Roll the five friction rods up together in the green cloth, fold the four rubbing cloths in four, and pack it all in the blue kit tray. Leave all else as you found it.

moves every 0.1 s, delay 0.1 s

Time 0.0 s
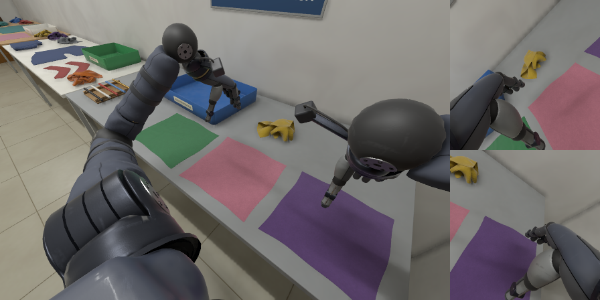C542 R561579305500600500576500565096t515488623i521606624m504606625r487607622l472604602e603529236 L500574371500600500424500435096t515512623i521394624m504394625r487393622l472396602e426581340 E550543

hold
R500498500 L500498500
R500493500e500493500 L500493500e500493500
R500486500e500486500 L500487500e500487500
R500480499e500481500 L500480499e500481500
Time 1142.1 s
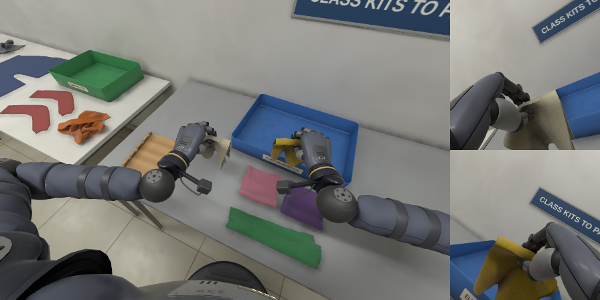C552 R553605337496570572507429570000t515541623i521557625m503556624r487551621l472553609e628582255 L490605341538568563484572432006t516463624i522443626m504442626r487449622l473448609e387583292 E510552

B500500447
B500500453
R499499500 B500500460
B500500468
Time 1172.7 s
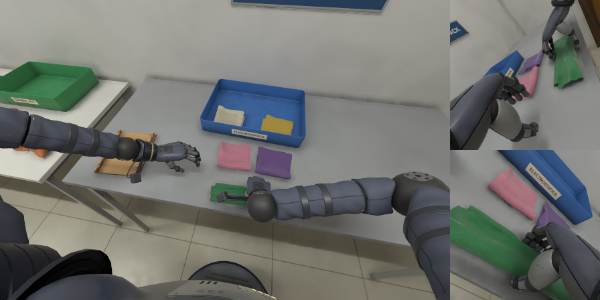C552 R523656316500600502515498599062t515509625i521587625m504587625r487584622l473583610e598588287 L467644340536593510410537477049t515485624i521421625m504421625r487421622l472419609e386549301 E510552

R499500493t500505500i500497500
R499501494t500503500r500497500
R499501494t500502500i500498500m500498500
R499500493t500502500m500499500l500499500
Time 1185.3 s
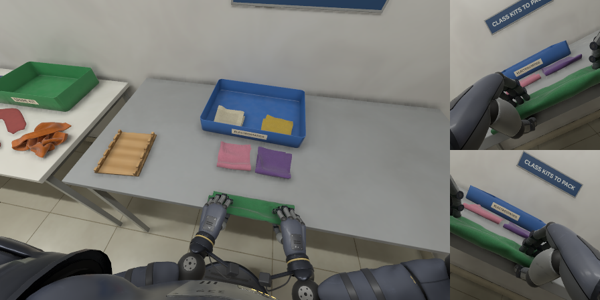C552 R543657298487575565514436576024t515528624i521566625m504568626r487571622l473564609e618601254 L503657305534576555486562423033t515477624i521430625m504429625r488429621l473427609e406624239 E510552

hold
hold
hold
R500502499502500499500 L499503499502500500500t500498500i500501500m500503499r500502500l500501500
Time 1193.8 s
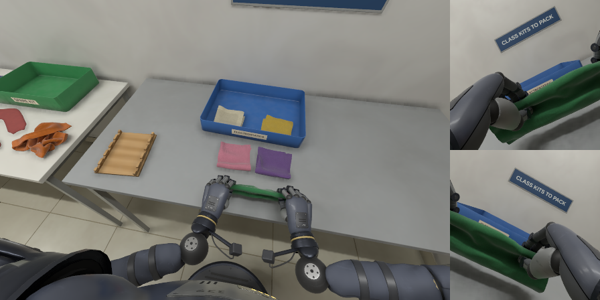C552 R546641311489566574512427567000t515545622i521559625m504556624r488553621l473555609e622598246 L506642318536567565487573433000t516457622i521440625m504445624r487443620l472444609e408625244 E510552

R500490506498500501500 L500490506498500500500
R500485509497500501500 L500485509497501501500
R501483511496500501500 L500483511496501501500
R501482512496500501500 L501481513496500501500
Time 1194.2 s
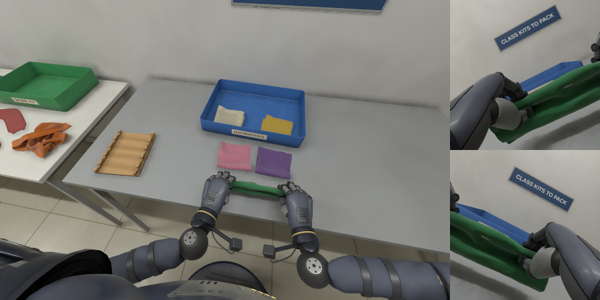C552 R546637313488569572513429570000t515545622i521559625m504556624r487552620l473555609e624596247 L506637321536569563486570430000t516457622i521440625m504445624r487443620l472444609e408625248 E510552

R501482513496501500500 L501482514496500501500
R501483514496501501500 L501483515496501501500
R501485515495500501500e503489511 L501484515496501501500
R501486516495500501500e501489512 L500486517496500500500
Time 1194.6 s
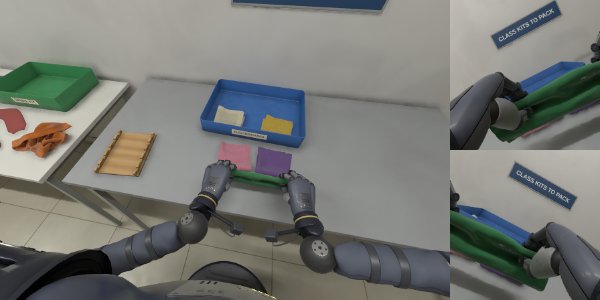C552 R546630319488573567515434574000t515545622i521559625m504556624r487552620l473555609e625591251 L506630327536573558485566426000t516457622i521440625m504445624r487443620l472444609e410625256 E510552

R501487517496501501500e500490512 L501487518496500500500
R501488518496501501500 L501488519496501501500
R501489518495501501500 L501489519495501501500
R500490518495501501500 L500490520495501501500
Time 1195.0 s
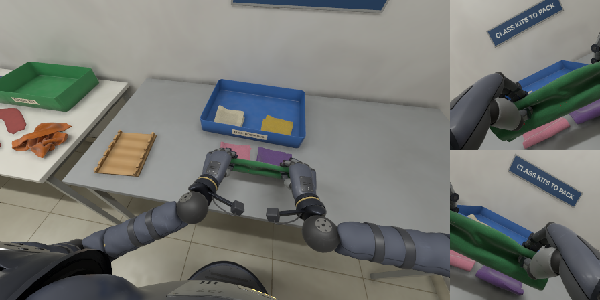C552 R547625327488577562516440578000t515545622i521559625m504556624r487552620l473555609e625588256 L507625335536577553484560422000t516457622i521440625m504445624r487443620l472444609e412624265 E510552

R500490519496501501500 L500491520496501501500
R501491519496501501500 L501491520496501501500
R501492519496500501500 L501491520496501501500
R501492520496500501500e498491513 L501492520496501501500e503491523
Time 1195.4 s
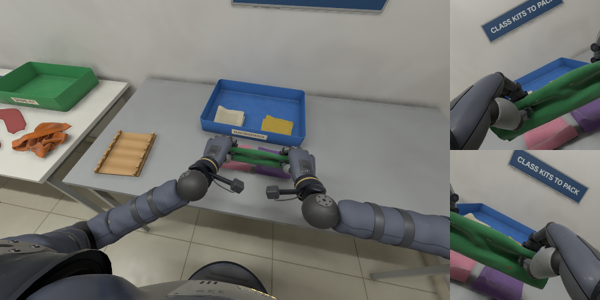C552 R547621335487581557518446582000t515545622i521559625m504556624r487552620l473555609e625585260 L507621343535581547482555418000t516457622i521440625m504445624r487443620l472444609e413621275 E510552

R501493520496501500500e497491514 L501493521496500501500e503491522
R500494520497501500500e496492513 L501494521496500501500e504491521
R501495520496501501500 L501495521496501501500
R501496520496501501500 L501496521496501501500
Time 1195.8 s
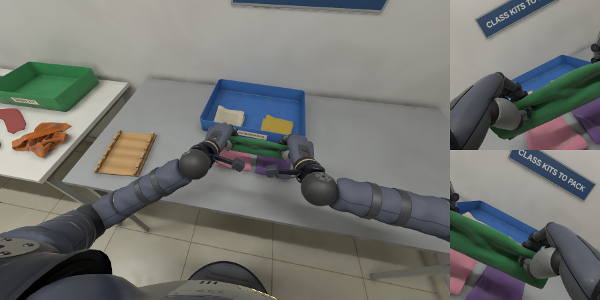C552 R547619343487584552519450585000t515545622i521558625m504556624r487552620l473555609e623581266 L507619352534585541481549415000t516457622i521440625m504445624r487443620l472444609e415617284 E510552

R501497520496501501500 L501497521496501501500
R502498521496500501500 L502498521496501501500
R502499521496500501500 L502499522496500501500
R502499521496500501500e495492512 L502499522496500501500
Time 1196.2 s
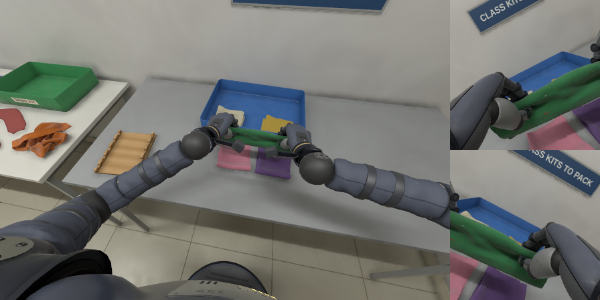C552 R548618353486587547520457588000t515545622i521558625m504556624r487552620l473555609e621579271 L508618362533588535479543412000t516457622i521440625m504445624r487443620l472444609e418613291 E510552

R502499521496500501500 L502499521497500501500
R502498521496501501500 L502499521497500501500
R502498521496501501500 L502499521496500501500
R502499521496500501500 L502498522496500501500
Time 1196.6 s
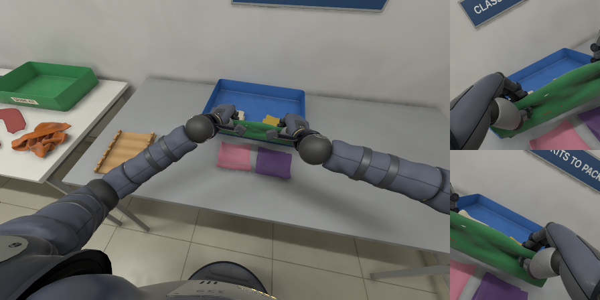C552 R548618362485590541522463590000t515545622i521558625m504556624r487552620l473555609e618576276 L509618371532590530478538410000t516457622i521440625m504445624r487443620l472444609e421609298 E510552

R502499521496500501500 L502499521496501501500e507487515
R502499521496500501500 L502499521496501501500e507487515
R502499520497500501500 L502499520496500501500e509489513
R502498516498501501500 L502499516
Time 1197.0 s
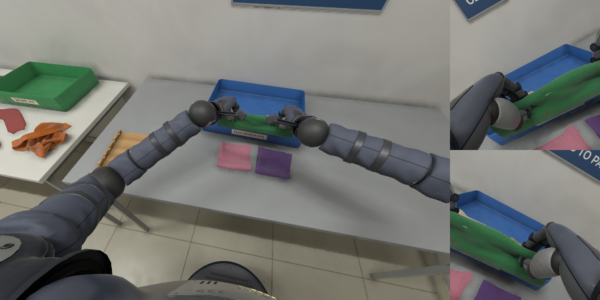C552 R549618371483592535522469592000t515545622i521558625m504556624r487552620l473555609e614574280 L510618381531592524477531408000t516457622i521440625m504444624r487443620l472444609e425604304 E510552

R501498510498500500500 L501499510499500500500
R500499504499500500500 L500499504
R500499500 L500498500500500500500
hold
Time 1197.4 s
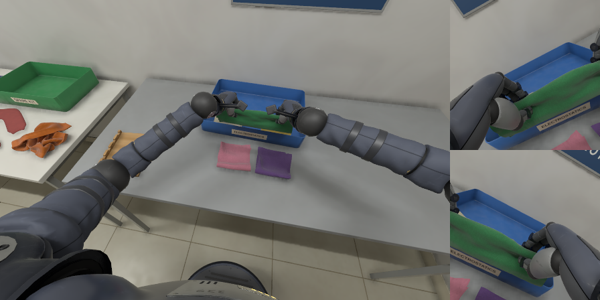C552 R549618375483593533523471593000t515546622i521558625m504556624r487552620l473555609e613574282 L510618384530593522477529407000t516457622i521440625m504444624r487443620l472444609e427603305 E510552

hold
hold
hold
hold
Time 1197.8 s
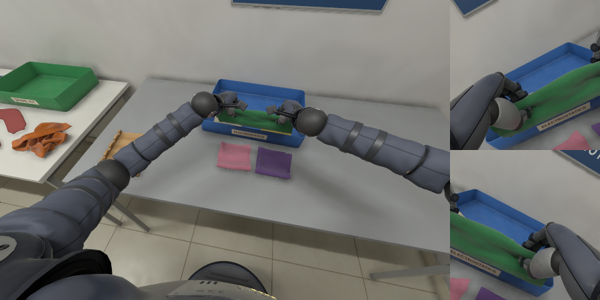C552 R549618375483593533523471593000t515546622i521558625m504556624r487552620l473555609e613574282 L510618384530593522477529407000t516457622i521440625m504444624r487443620l472444609e427603305 E510552

hold
B501500500
B503500500
B505500500
B506500500
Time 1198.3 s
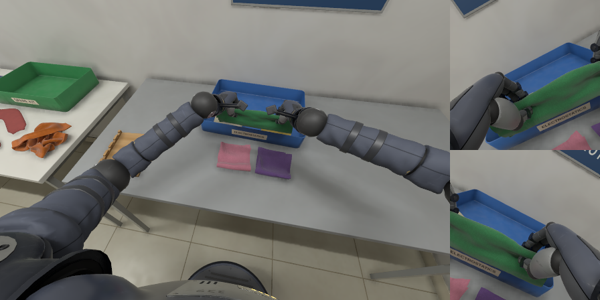C552 R550618375483593533523471593000t515546622i521558625m504556624r487552620l473555609e613574283 L510618385530593522477530407000t516457622i521440625m504444624r487443620l472444609e427603306 E510552

B507500500
B508500500
B508500500
L500499500 B509500500
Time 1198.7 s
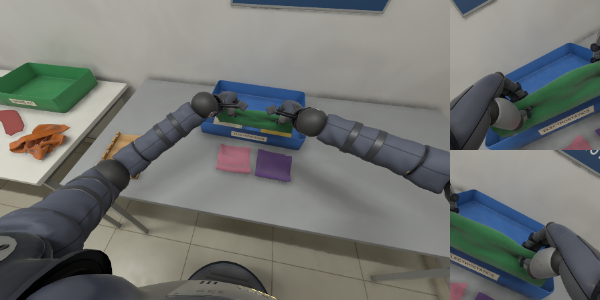C552 R550618375483593533523471593000t515546622i521558625m504556624r487552620l473555609e613574282 L510618384530593522477529407000t516457622i521440625m504444624r487443620l472444609e427603306 E510552

B510500500
B511500500
B510500500
B510500500
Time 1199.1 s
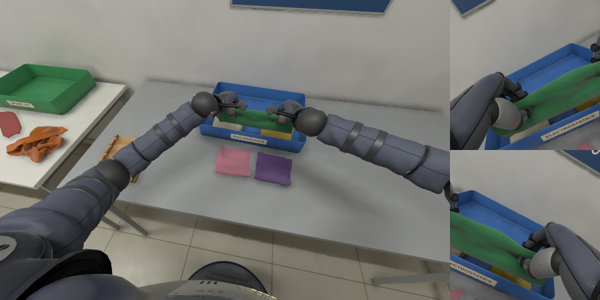C552 R550618375483593533523471593000t515546622i521558625m504556624r487552620l473555609e613574282 L510618384530593522477529407000t516457622i521440625m504444624r487443620l472444609e427603306 E510552

B510500500
B509500500
B508500500
B508500500
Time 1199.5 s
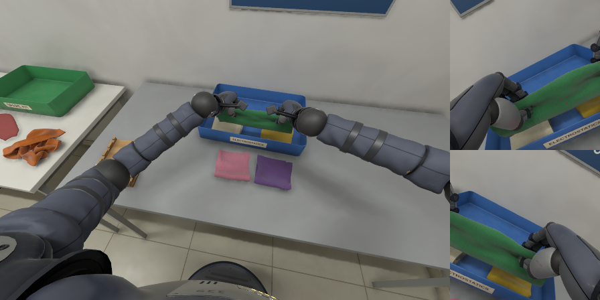C552 R549618375483593533523471593000t515546622i521558625m504556624r487552620l473555609e613574282 L510618384530593522477529407000t516457622i521440625m504444624r487443620l472444609e427603306 E510552

B507500501
B505500501
B504500500
hold
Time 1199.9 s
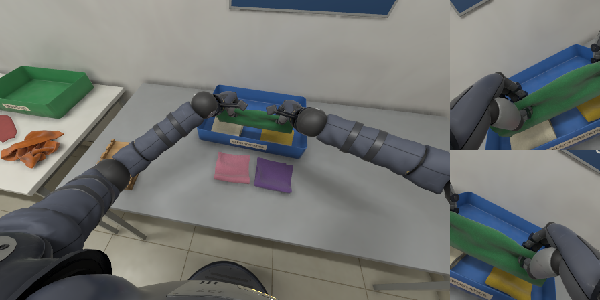C552 R549618375483593533523471593000t515546622i521558625m504556624r487552620l473555609e613574282 L510618384530593522477529407000t516457622i521440625m504444624r487443620l472444609e427603305 E510552

hold
B501500500
B502500500
B504500500
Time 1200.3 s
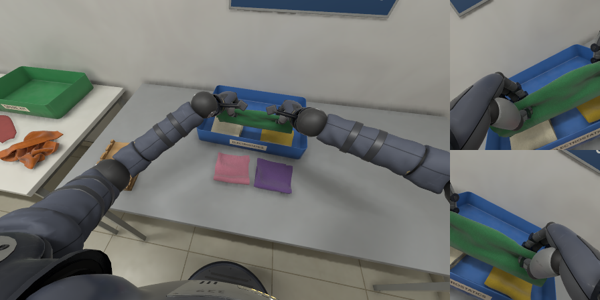C552 R550618375483593533523471593000t515546622i521558625m504556624r487552620l473555609e613574282 L510618385530593522477530407000t516457622i521440625m504444624r487443620l472444609e427603306 E510552

B505500500
B507500500
B508500500
B508500500
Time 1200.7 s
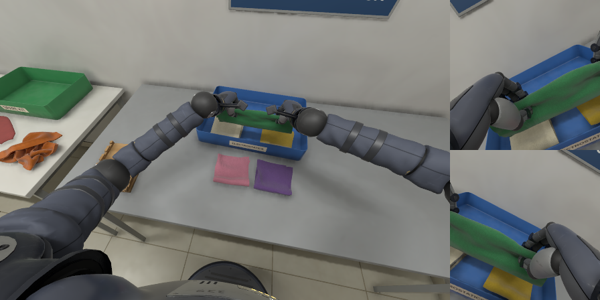C552 R550618375483593533523471593000t515546622i521558625m504556624r487552620l473555609e613574282 L510618385530593522477529407000t516457622i521440625m504444624r487443620l472444609e427603306 E510552

B509500500
B510500500
B510500500
B510500500
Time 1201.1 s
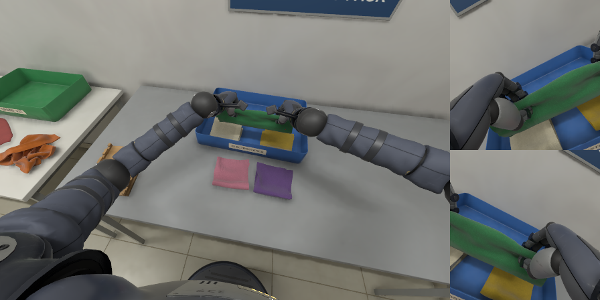C552 R550618375483593533523471593000t515546622i521558625m504556624r487552620l473555609e613574283 L510618385530593522477529407000t516457622i521440625m504444624r487443620l472444609e427603306 E510552

B510500500
B510500501
B509500501
B509500500
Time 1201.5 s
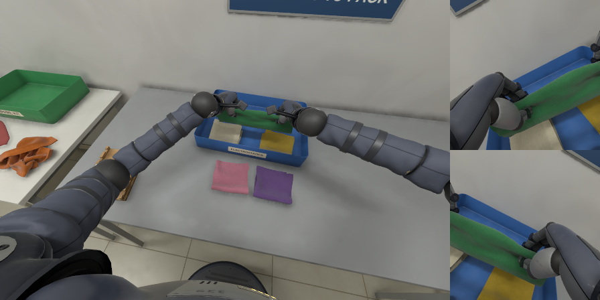C552 R549618375483593533523471593000t515546622i521558625m504556624r487552620l473555609e613574282 L510618384530593522477529407000t516457622i521440625m504444624r487443620l472444609e427603306 E510552

B507500500
B506500500
B505500500
hold
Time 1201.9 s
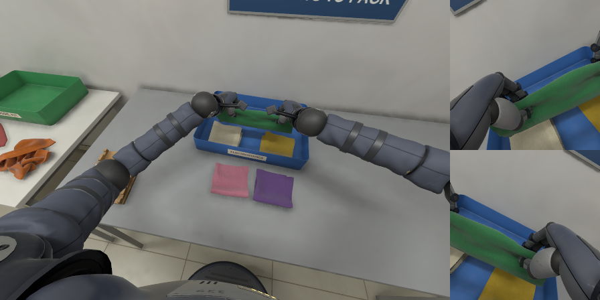C552 R549618375483593533523471593000t515546622i521558625m504556624r487552620l473555609e613574282 L510618384530593522477529407000t516457622i521440625m504444624r487443620l472444609e427603306 E510552

B501500500
B501500500
B502500500
B503500500
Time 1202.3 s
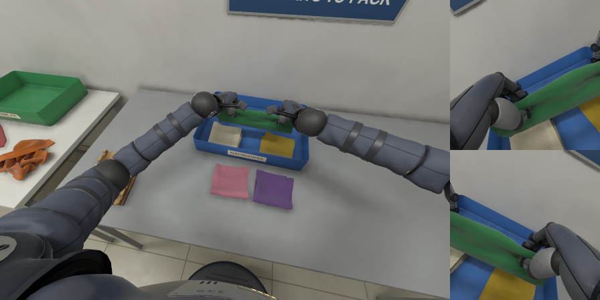C552 R550618375483593533523471593000t515546622i521558625m504556624r487552620l473555609e613574282 L510618385530593522477529407000t516457622i521440625m504444624r487443620l472444609e427603306 E510552

B504500500
B506500500
B507500500
B508500500
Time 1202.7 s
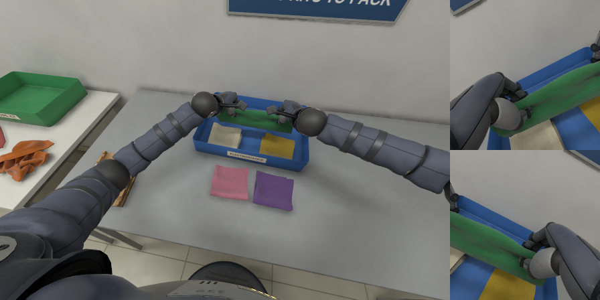C552 R550618375483593533523471593000t515546622i521558625m504556624r487552620l473555609e613574282 L510618385530593522477529407000t516457622i521440625m504444624r487443620l472444609e427603306 E510552

B509500500
B510500500
B510500500
B510500500
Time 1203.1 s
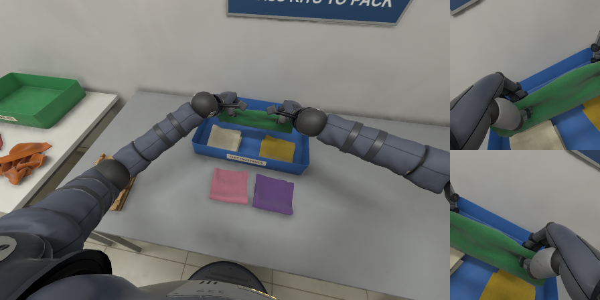C552 R550618375483593533523471593000t515546622i521558625m504556624r487552620l473555609e613574283 L510618384530593522477529407000t516457622i521440625m504444624r487443620l472444609e427603306 E510552

B510500500
B510500500
B510500500
B509500500
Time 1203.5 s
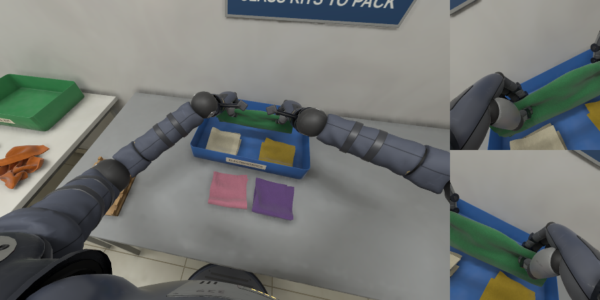C552 R550618375483593533523471593000t515546622i521558625m504556624r487552620l473555609e613574283 L510618385530593522477529407000t516457622i521440625m504444624r487443620l472444609e427603306 E510552

B508500500
B507500500
B505500500
B504500500
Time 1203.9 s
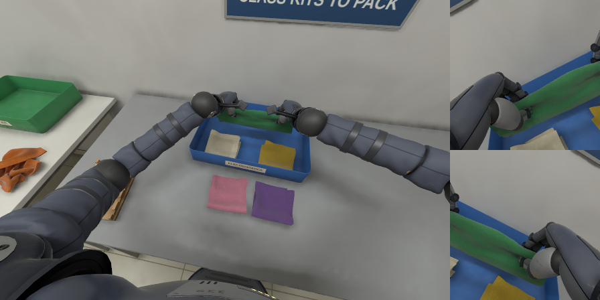C552 R549618375483593533523471593000t515546622i521558625m504556624r487552620l473555609e613574282 L510618384530593522477529407000t516457622i521440625m504444624r487443620l472444609e427603305 E510552

hold
B501500500
B502500500
B504500500
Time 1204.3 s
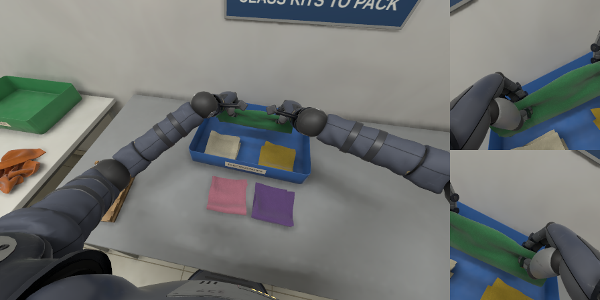C552 R550618375483593533523471593000t515546622i521558625m504556624r487552620l473555609e613574282 L510618384530593522477529407000t516457622i521440625m504444624r487443620l472444609e427603306 E510552

B506500501
B508500501
B509500500
B508500500
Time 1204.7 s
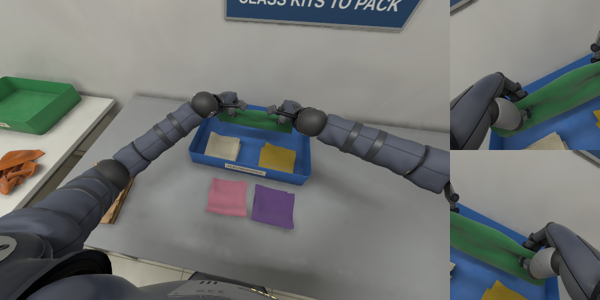C552 R550618375483593533523471593000t515546622i521558625m504556624r487552620l473555609e613574282 L510618385530593522477529407000t516457622i521440625m504444624r487443620l472444609e427603306 E510552

B507500500
B504500500
hold
hold
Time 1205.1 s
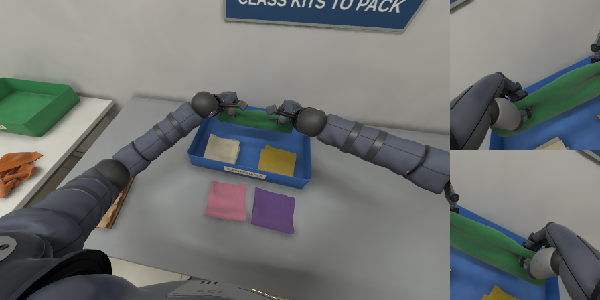C552 R549618375483593533523471593000t515546622i521558625m504556624r487552620l473555609e613574282 L510618384530593522477529407000t516457622i521440625m504444624r487443620l472444609e427603305 E510552

hold
hold
hold
hold
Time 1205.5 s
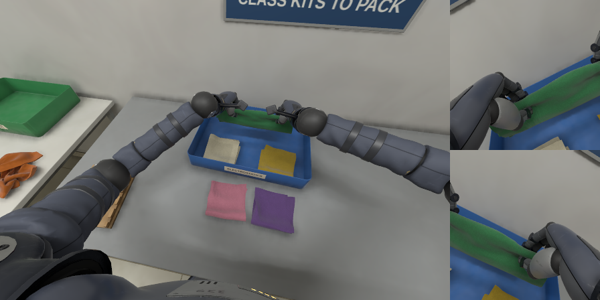C552 R550618375483593533523471593000t515546622i521558625m504556624r487552620l473555609e613574282 L510618385530593522477529407000t516457622i521440625m504444624r487443620l472444609e427603305 E510552

hold
hold
hold
hold
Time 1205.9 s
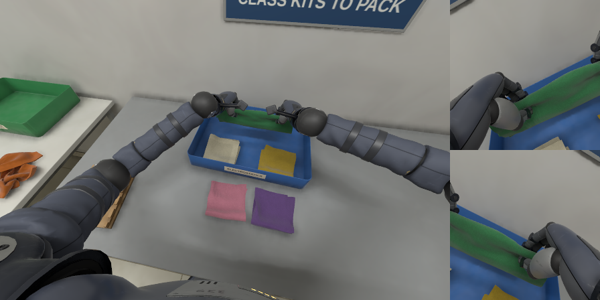C552 R550618375483593533523471593000t515546622i521558625m504556624r487552620l473555609e613574282 L510618385530593522477529407000t516457622i521440625m504444624r487443620l472444609e427603305 E510552

hold
hold
hold
R501500503 L501500503
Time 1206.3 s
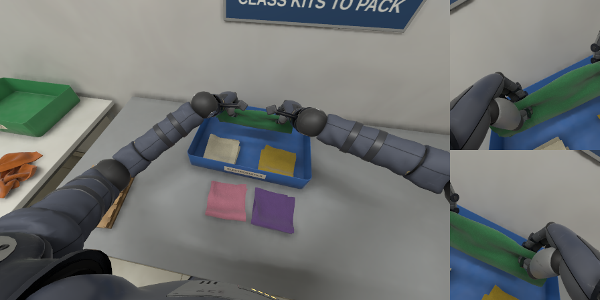C552 R550618375483593533523471593000t515546622i521558625m504556624r487552620l473555609e613574282 L510618384530593522477529407000t516457622i521440625m504444624r487443620l472444609e427603305 E510552

R502501507499500500500 L502501507499500500500
R502501511498500500500 L502501511498500501500
R502502514498500501500 L502502514498500501500
R503503514498500501500 L502503514498500500500
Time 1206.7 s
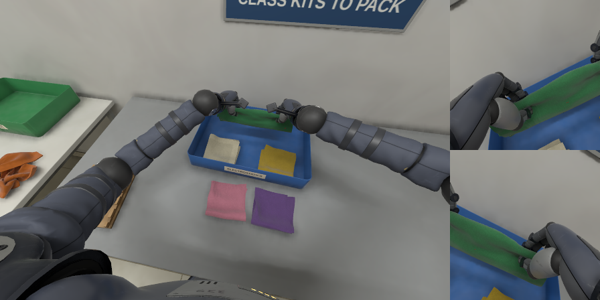C552 R550619378483593532523473593000t515546622i521558625m504556624r487552620l473555609e611573284 L511619388530593520477527407000t516457622i521440625m504444624r487443620l472444609e430602308 E510552

R503504513498500500500 L503504513498500500500
R503504513498500500500 L503504513498500501500
R503505512498500501500 L503505513498500501500
R503506512497501501500 L503506513498500501500
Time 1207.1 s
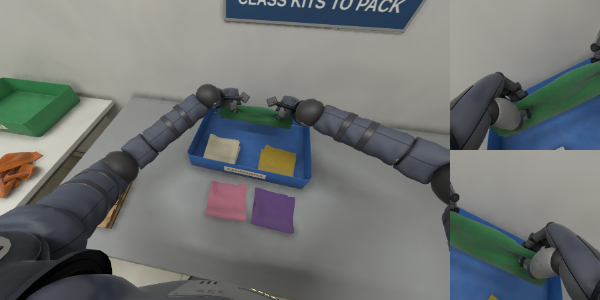C552 R552621384482594528523476594000t515546622i521558625m504556624r487552620l473555609e608573287 L512621394529594517477524406000t516457622i521440625m504444624r487443620l472444609e434599311 E510552

R503507512 L502507512497500501500
R503508512498500500500 L502508511497500500500
R502509510497500500500 L502508510498500500500
R502509509497500501500e491497508 L502509509498500501500
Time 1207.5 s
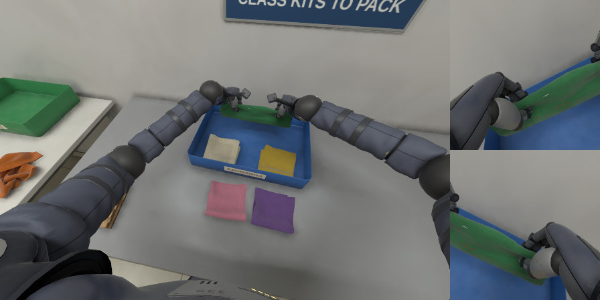C552 R553625390481595525523480595000t515546622i521558625m504556624r487552620l473555609e604574290 L513625399528595513477520405000t516457622i521440625m504444624r487443620l472444609e439597313 E510552

R502510508498500501500 L502510509498500501500
R503511508498500501500 L502511508498500501500
R502513507498500500500 L501512507498500500500
R502512506498500500500 L501512506498500500500
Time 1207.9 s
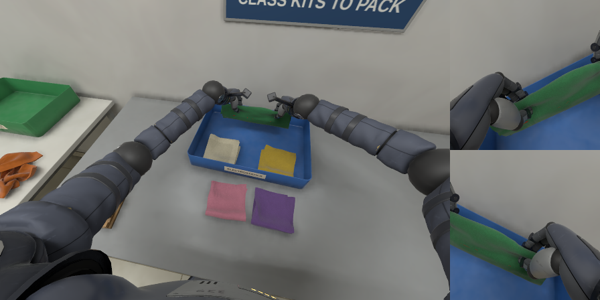C552 R554630393480596521524484596000t515546622i521558625m504556624r487552620l473555609e600574292 L514630403527596509476516404000t516457622i521440625m504444624r487443620l472444609e443595314 E510552

R501512505498500500500 L501513505498500501500
R501513504498501501500 L501512505498500501500
R501513504498500501500 L501513504498500500500
R501513503498500501500 L501513502498500500500
